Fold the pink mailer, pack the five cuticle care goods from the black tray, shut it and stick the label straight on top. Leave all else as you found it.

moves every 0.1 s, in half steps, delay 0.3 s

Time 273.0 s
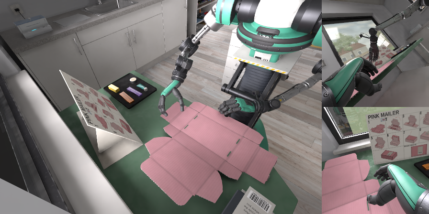C545 R497633373522573435403512480060t515510625i521584625m504584625r488585622l472587609e528618492 L561658393419559499559581501030t515475624i521431625m504431625r488430622l472428610e688626421

R448518458497518465500
R449518460498518466500
R451520459497518467500
R451518459497518467500
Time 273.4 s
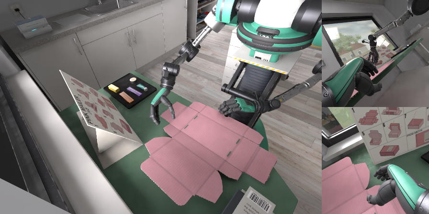C545 R486637363533563430408539492060t515510625i521584625m504584625r488585622l472587609e527618476 L561658393419559499559581501030t515475624i521431625m504431625r488430622l472428610e688626420

R451520459498518466500
R449518460498518466500
R455518463498518469500
R471510478499512482500
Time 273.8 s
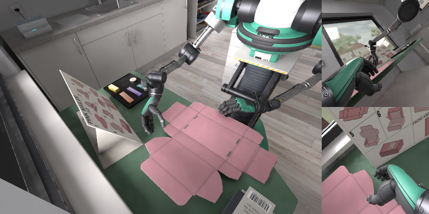C545 R477640355538554425418557500060t515510625i521584625m504584625r488585622l472587609e526615465 L561658393419559499559581501030t515475624i521431625m504431625r488430622l472428610e688626420

hold
hold
L500498503499500501500
R500500500
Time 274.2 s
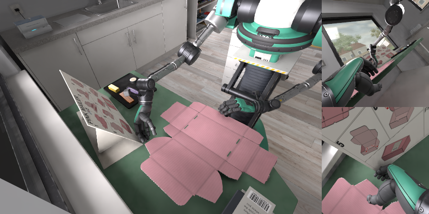C545 R470642349540546421430571506060t515510625i521584625m504584625r488585622l472587609e524607452 L561658392419559499559581501030t515475624i521431625m504431625r488430622l472428610e688626420

L500500500
R503502494 L499500496t500497500i500503500m500503500r500504500l500503500
R513506479501498499500 L488500487t500496500i500505500m500505500r500505500l500505500
R524510464503498497500 L477500478t500496500i500505500m500505500r500505500
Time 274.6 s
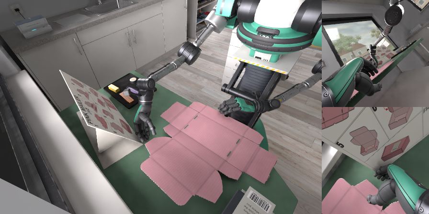C545 R470642349540546421430571506060t515510625i521584625m504584625r488585622l472587609e524607452 L560658393419559499559581501030t515475624i521431625m504431625r488430622l472428610e688626421

R528508463 L471500472500498500500t500496500i500505500m500505500r500505500l500505500
R525504471 L474500475t500496500i500505500m500505500r500505500l500506500
R525498477500500500500 L485498487i500505500m500505500r500505500l500506500
R522496480 L494498497t500497500i500506500m500505500r500505500l500506500
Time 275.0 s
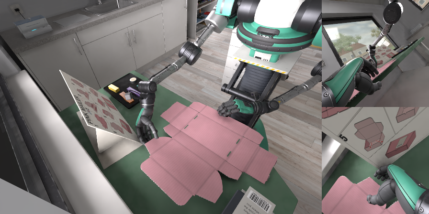C545 R473644344541547422431572506060t515510625i521584625m504584625r488585622l472587609e524605448 L557658390419559498559581501021t515471624i521436625m504436625r488435622l472433610e686628418

R516498488 Lt500496500i500506500m500501500r500505500l500506500
L500500500t500498500i500500499r500505500l500506500
Lt500490497i500506497m500503498r500505500
Lt502480492i499512495m500507497
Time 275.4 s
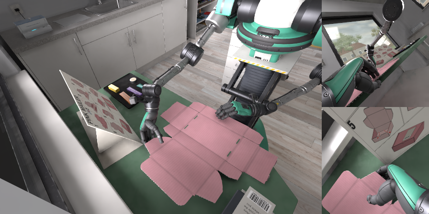C545 R477644339541547422431572506060t515510625i521584625m504584625r488585622l472587609e526605445 L555658387419559498559581501012t515468624i521442626m504441626r488442622l472440610e683629415

Lt503474488i499515494m500509496r501505498
Lt502478491i499515494r501507497
Lt501482493i499516494m501510496
hold
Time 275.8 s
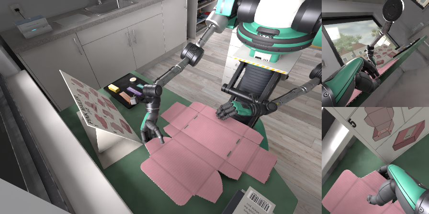C545 R478644339541547422431572507060t515510625i521584625m504584625r488585622l472587609e527605445 L555657387419558498558581501004t517461622i521443625m504441625r487445622l472445610e683629415

Lm501509496
hold
R503486503496498504500
R511462512488494511500e497526541
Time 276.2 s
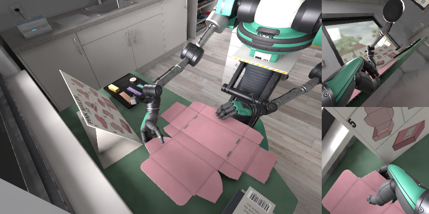C545 R478644339541547422431572507060t515510625i521584625m504584625r488585622l472587609e527605445 L554657387418557498557582501004t517461622i521443625m504442625r488446622l472445610e683629416

R518446522482488519500
R525440526481484523500
R530442529481480523500 Lt499482493
R531444531482478525500
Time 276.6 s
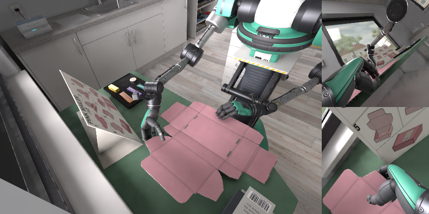C545 R479639341541545421427568501060t515510625i521584625m504584625r488585622l472587609e526608448 L554657387418557498557582501004t517461622i520443625m504442625r488446622l472445610e683629416

R534450534481476526500
R540454537482476528500
R544460541485476528500i500498500
R545464543486476529500
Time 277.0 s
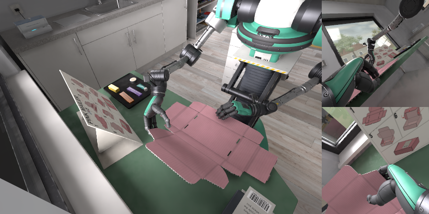C545 R485627347543543421417553483060t515510625i521585625m504584625r488585622l472587609e527615461 L555657387418557498557582501004t516461622i520443625m504442625r487447622l472445610e683629416

R548472546488478531500
R552478550488480531500i500497500
R545488546490478531500e500500571
R530496538495474530500e491490558
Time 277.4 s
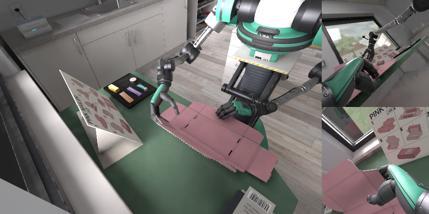C545 R494619356547544423412532465060t515510625i521585625m504584625r488585622l472587609e528619474 L555657387418557498557582501004t516462622i520443625m504442625r487447622l472445610e683629417

R515502527498472527500e484482542
R506506519499472525500i500497500
R501508516500472527500 Lt498483494r501506497
R499508514500470527500
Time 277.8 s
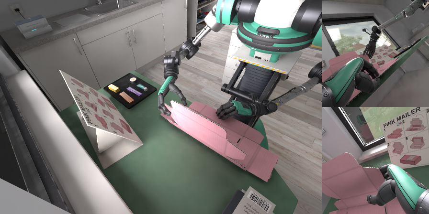C545 R502617365548551428414510450060t515510625i521585625m504585625r488585622l472587609e528619487 L555657387418557497557582501004t516462622i520443625m504442625r487447622l472445610e683629417

R499506517500470527500
R499506517500472527500
R499506514500472527500i500496500
R500508511500470527500
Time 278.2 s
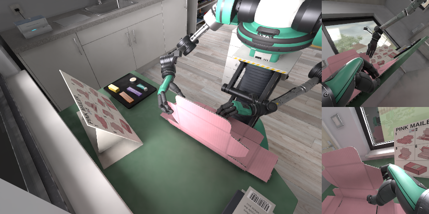C545 R502619369551560438425495434060t515510625i521585625m504585625r488585622l472587609e525615492 L555657387418557498557582501004t516462623i520444625m504442625r488447621l472445610e683629417

R500508508502470526500
R500504506503470524500
R499504501505468523500
R497504500503466521500
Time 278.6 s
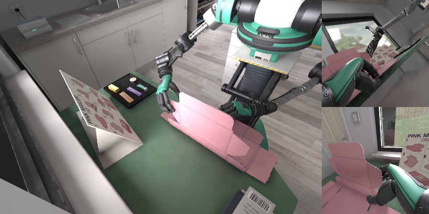C545 R502621372549571450445481419060t515510625i521584625m504585625r488585622l472587609e521611493 L554657387418557498557582501004t515462623i520444625m504442625r488447621l472445610e683629416

R497504497503466521500
R497502494505468523500i500498501
R499502493506468521500
R499502493506468521500
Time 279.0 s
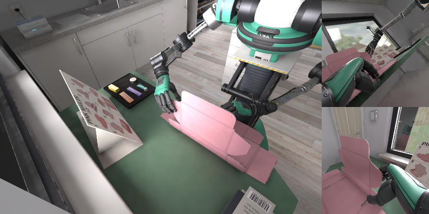C545 R502622373548579462465477409059t515510625i521583625m504585625r488585622l472587609e519609490 L554657387418557498557582501004t515462623i520443625m504442625r488447621l472445610e683629416

R497502494506468521500
R497502494506468521500
R497502494505466520500i500499499
R499504493505466520500
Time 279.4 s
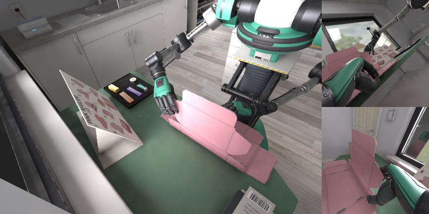C545 R501623372540589477493478403059t515510625i521583626m504585625r488585622l472587609e515606481 L554657387418557498557582501004t515462623i520443625m504442625r488447621l472445610e683629416

R499504493506468521500
R499504493506468521500i501500500
R499504493505466520500
R499508493505466520500
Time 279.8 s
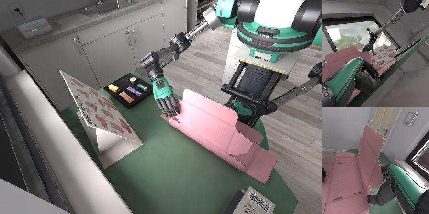C545 R500624371533594487516481403059t515510625i520583625m504585625r488585622l472587609e514603475 L554657387418557498557582501004t515462623i520443625m504442625r488447621l472445610e683629416

R500512492504466519500i501500500
R500516489504464516500
R499526484501462510500
R501536480501462504500
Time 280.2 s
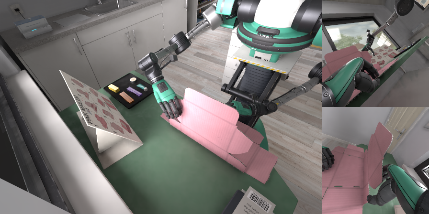C545 R499626370519598498543490410059t515510625i521584625m504585625r488585622l472587609e512598465 L554657387418557498557582501004t515462623i520443625m504442625r488447621l472445610e683629416

R504544477500462500500i501500501
R507546475500462500500i501501501
R511550476500470500500
R518552481
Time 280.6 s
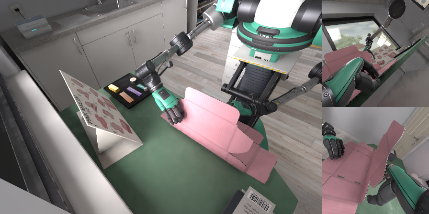C545 R499631367514599503563493423059t515510625i521583625m504585625r488585622l472587609e514595456 L554657387418557498557582501004t515462623i520443625m504442625r488447621l472445610e683629416

R527544497501496504500
R536532518505498509500i500502500
R540522531509498513500
R541522535512498513500i501502499
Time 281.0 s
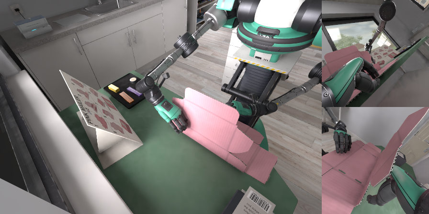C545 R502641363514599505575493434059t515510625i521583626m504585625r488585622l472587609e518591443 L555657387418557498557582501004t515462623i520443625m504442625r488447621l472445610e683629416

R530518527510498510500
Ri502502500
R491486505499500496500i503503500
R469458502495502488500e487476501
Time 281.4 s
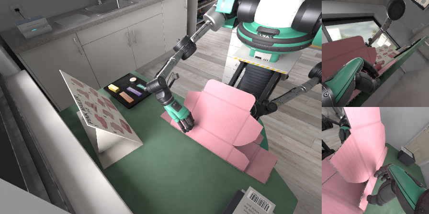C545 R509645369505599511576504436059t515510625i520583625m504585625r488585622l472587609e518600453 L555657387418557498557582501004t515462623i520444625m504443625r488447621l472445610e683629416

R449436501491510487500i503502500
R440430503492522491500 Lt499484494m500509496
R440436503493532496500i500499501
R445442499493536498500
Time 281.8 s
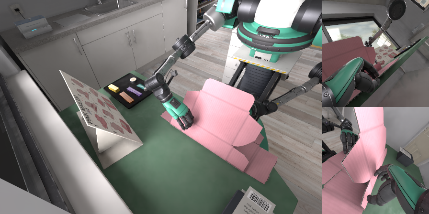C545 R506640369509599509576499435061t515510625i522586625m504585625r488585622l472587609e517598453 L555657387418557498557582501004t515462623i520444625m504443625r488447621l472445610e683629416

R449452492490534501500i499498500
R452464484484532506500
R447474490484526509500
R433484507486522508500i499500500
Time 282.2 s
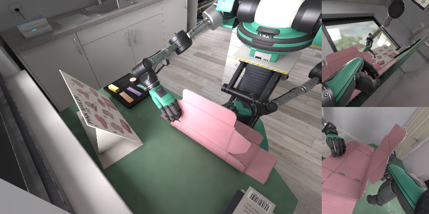C545 R495627369513599500560492420060t515510625i522586626m504585625r488585622l472587609e513594457 L555657387418557498557582501004t515462623i520444625m503443625r488447621l472445610e683629416

R418494530491514505500
R413502548
R435504542
R468502521
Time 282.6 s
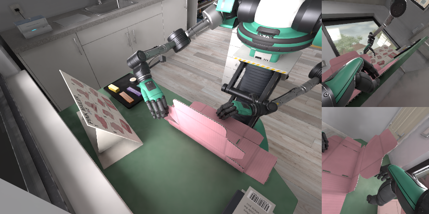C545 R482622369507599489545486412060t515510625i521585625m504585625r488585622l472587609e511593461 L555657387418557498557582501004t515462623i520444625m503443625r488447621l472445610e683629416

R493502504500500500500
hold
hold
R530510527504494504500 Lt500488496i500511495m501506497r501504498
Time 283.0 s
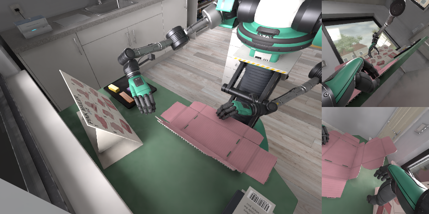C545 R472623375507599488544486411060t515510625i521585625m504585625r488585622l472587609e509590463 L555657387418557498557582501004t515462623i520444625m503443625r488447621l472445610e683629416

R562520555508488506500e498534581 Lt500496499i500504499m500502499r500501499
R579526571511486506500 Lt500501500i500499500m500499500r500499500l500499500
R581524569511484506500 Li500499500m500499500r500499500l500498500
R583526565513484505500 Lt500500499i500498500m500498500r500498500l500497500
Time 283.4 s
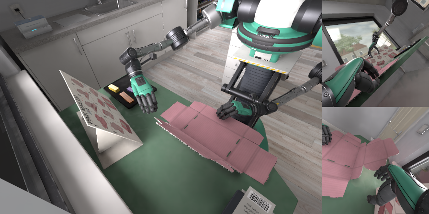C545 R475624378505599490547488412060t515510625i521585625m504585625r488585622l472587609e509592465 L555657387418557498557582501005t515463623i521444625m504443625r488447621l472445610e683629416

R586526554511484503500 Lt500501500i500498500m500498500r500498500l500497500
R586530513511488503500 Lt500505500i500493500m500493500r500494500l500493500
R583532469508490503500 Lt500511501i500488500m500491500r500487500l500486500
R579534438507492504500 Li500491500
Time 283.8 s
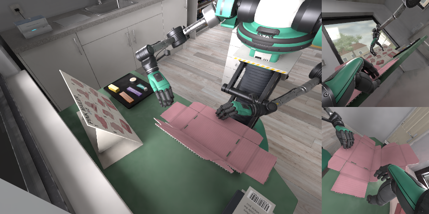C545 R492629392501600497556498417060t515510625i521585625m504585625r488585622l472587609e510598484 L555658387419558498558581501010t515465623i521441625m504441625r488444621l472443610e683629416

R573532426506494503500 Lt500505501i500496500r500492500
R574532423506494503500 Lm500498500
R572530425504494504500
R571532426504494504500
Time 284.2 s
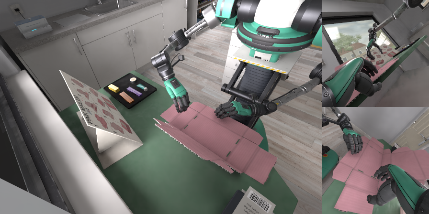C545 R508636386497600503561504421060t515510625i521585625m504585625r488585622l472587609e512601483 L555658387419559498559581501029t515475624i521430625m504432625r488432621l472430610e683629415

R566534430504494504500
R550542448
R531548469500498503500
R512554486
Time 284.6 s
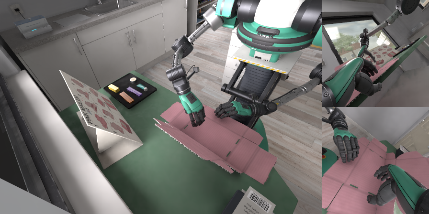C545 R522643370495600507564509424060t515510625i521585625m504585625r488585622l472587609e516605467 L555658387419559498559581501030t515476624i521430625m504430625r488430621l472429610e683629415

R504550496
R499532501500500500500
hold
hold
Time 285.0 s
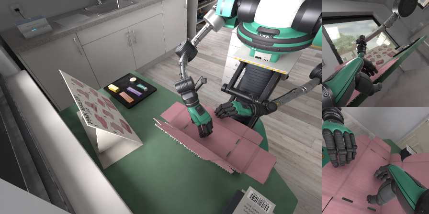C545 R527653364493599508565510425060t515510625i521585625m504585625r488585622l472587609e521608459 L555658387419559498559581501030t515476624i521430625m504430625r488430621l472429610e683629415

R497516503
Rm500502501
Ri500503501
Rm500503501 L502500493502494496500
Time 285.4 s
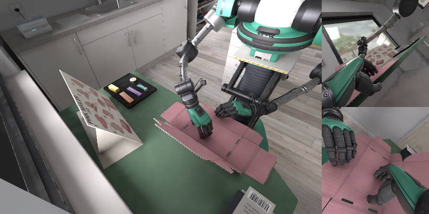C545 R528653364495600506565508425058t515510625i521583625m504583625r488585622l472587609e522608459 L555658387419559498559581501030t515476624i521430625m504430625r488430621l472429610e683629415

L509500483505482487500
Ri500504500 L516500477505474482500
Rm499503501 L519498474505470479500
Rm499504501 L518496472505470479500
Ri500504500 L517496471505470482500
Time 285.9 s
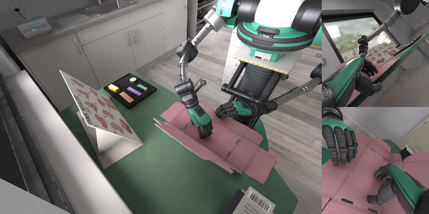C545 R528653364495600506566508425058t515510625i521583625m504583625r488585622l472587609e522609460 L556658386421562494561579505030t515476624i521430625m504430625r488430621l472429610e685629415

L518500470505470479500
Ri500505501 L518502472505468479500
L511488476505472482500
Rm499505501 L498464483503476489500
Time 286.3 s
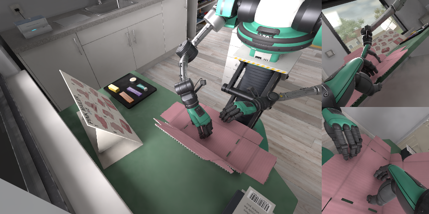C545 R528653364495600506566508425058t515510625i521583625m504583625r488585622l472587609e521609460 L560658380433572482569569521030t515476624i521430625m504430625r488430621l472429610e692625397

Ri500506500m500504501 L486444483502478493500e473516498
L482438481502474496500e461522511
L474440472503472494500e446528515
L466448463506474492500t500493499e427532510
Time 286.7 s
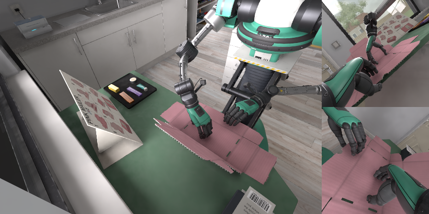C545 R527653364495600506566508425059t515510625i521583626m504584625r488585622l472587609e521609460 L563655375447580473571560537032t516477625i521430625m504430625r488430621l472429610e691625393

L458462455510480488500t500491499
L452476449515488484500t501489499
L451490447516496482500t501487498
L452506449515500484500t502487498
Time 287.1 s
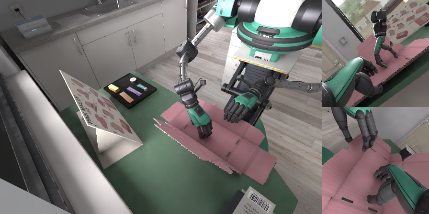C545 R527653364494600506565508425060t515510625i521584626m504585625r488585622l472587609e521608460 L559645370456583466566555551038t514483625i521430625m504430625r488430621l472429610e681630395

L458518455512500486500t502487498
Ri500505499 L465522462509500489500
Rm501502501 L474518472507500493500t502488498
L485512481
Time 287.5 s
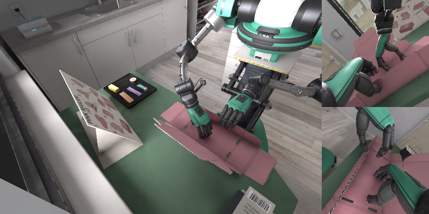C545 R527653364494600506565508425060t515510625i521584626m504585625r488585622l472587609e521609460 L550643361470592474570540560033t514479624i521430625m504430625r488430621l472429610e662634389

hold
Lt502490498
Ri500501500
Ri500501501 Lt503489498
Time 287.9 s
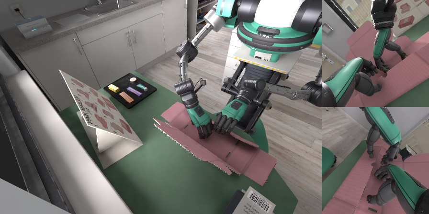C545 R527653364494600506565508425061t515510625i521587625m503585625r488585622l472587609e521609460 L546646358475594478572533561031t514476624i521430625m504430625r488430621l472429610e658634387

Ri500500501
Rm502501502
Ri500499500m502501501
hold
hold
Ri500499500m501502501 Lt503488498
hold
Ri501498501
hold
Rm500502501
Ri501497500
Lt503488498
hold
Ri501497500
Ri501496500 Lt503487498
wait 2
Ri501496500
hold
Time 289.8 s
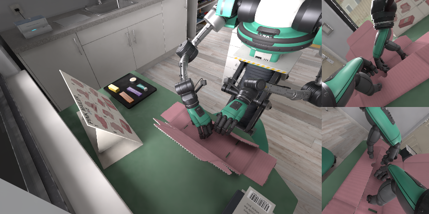C545 R528653363494600506565508424060t515510625i521585625m504584625r488585622l472587609e522609460 L546646358475594478572533561031t515476625i521430625m504430625r488430621l472429610e658634387

Rm500503501 Lt503488497
Ri501497500
hold
Rm500504501
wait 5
Ri500498501
Lt502489497
hold
Ri500499500
hold
hold
Rm501504501
hold
Lt503490498
hold
Ri499500500 L503498503496498504500
L518484519493500510500
L529484528500500508500t502492499
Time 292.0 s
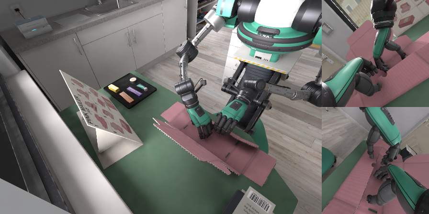C545 R528653364494600506565508424059t515510625i521584625m504585625r488585622l472587609e521609460 L546646358475594478572533561030t515475624i521430625m504430625r488430621l472429610e658634387

L527496524516500499500t501497500e521498505
L518512513529500490500t500500501
L510520507535502484500t499504501
Rm501503501 L507522504536502483500t499505501
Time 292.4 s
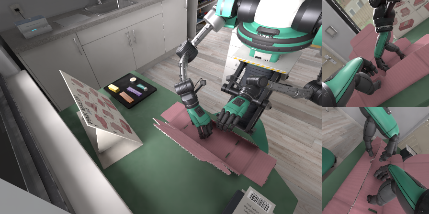C545 R527653364494600506565508425059t515510625i521584625m504585625r488585622l472587609e521609460 L549643361471593477570537561022t517467623i521430625m504430625r488430621l472429610e662634389

L507520504536500483500t499505501
L508520503535500484500t499505500
L507520504535502484500t499504500
L507522504535502481500e475496482
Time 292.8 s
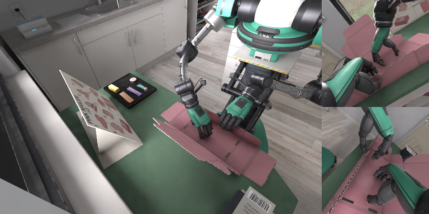C545 R528653364494600506565508425060t515510625i521584625m504585625r488585622l472587609e521609460 L553646365480598498573516566025t517470624i521430625m504430625r488430621l472429610e660634388

Ri499501500 L507522504536502483500e479492468
L504516502527500488500e487492468
L503508500513500493500
hold
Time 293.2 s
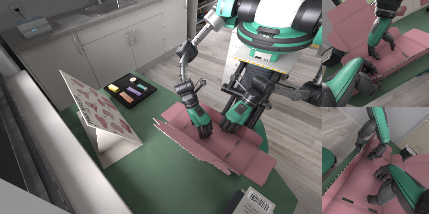C545 R528653364494600506565508425059t515510625i521584625m504585625r488585622l472587609e521609460 L555651367492597522574491566030t516475624i521430625m504430625r488430621l472429610e655634387

hold
hold
hold
hold
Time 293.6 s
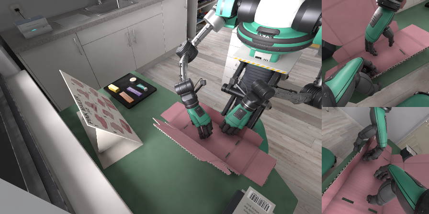C545 R528653364494600506565508425060t515510625i521584625m504585625r488585622l472587609e521609460 L556653368498594533574479564030t516475624i521430625m504430625r488430621l472429610e654633383

L497502497
hold
Ri499501501m502503502
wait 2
L496500496501502499500t499498500i500502500m500502500r500502500l500503500
Ri499502500 L495500491t499496500i500505500m500504500r500504500l500505500
Rm500502501 L493502490500504500500l500506500
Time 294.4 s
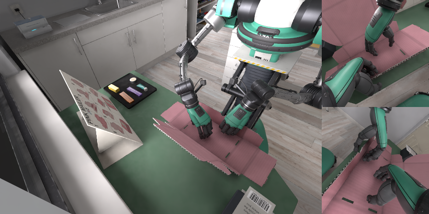C545 R528653364494600506565508425059t515510625i521584626m505585626r488585622l472587609e521609460 L556653368498594533574479564030t516475624i521430625m504430625r488430621l472429610e653633383

L495502491t500497500i500505500m500504500r500504500l501506500
L496502493t500497500i500505500m500504500r500504500l501506500
Lt500497500i500505500m500504500r500504500l500506500
Ri499503499 Lt500502500i500505500m500504500r500504500l500506500
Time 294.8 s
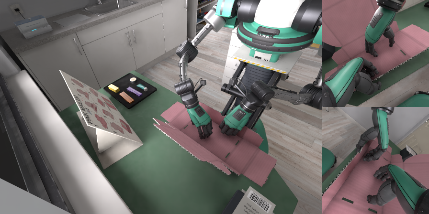C545 R528653364495600506565508425059t515510625i521584626m505585626r488585622l472587609e521609460 L555653366499594534575478562022t515472624i521435625m504434625r488434621l472434610e652633382

R497512506 Li500505500m500504500r500504500l500506500
R492486512503502500500m500502501e488490511 L499514499i500505500m500504500r500504500l500506499
R484456523500506497500i500501500m500502501 L499524499i500505500m500504500r500504500
R463448545492512488500i501499500m500500499 L501520501i500506500m500504500r500503501l500502500
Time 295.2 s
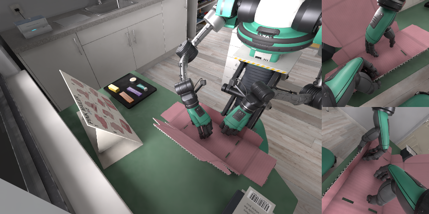C545 R528653364494600506565508425060t515510625i520584625m504585625r488585622l472587609e521609460 L555653366499594533575479562016t515471624i521441625m504439625r488439621l472442610e652632382

R447466566488518481500i501498500m500498499 Lm500503501r500502502
R435486580485522475500 Lr499501502
R432490577484522477500 Lm500502501r499501502
R424494568487524477500 Lt501492499i500504499m500498501r499504502l500504500
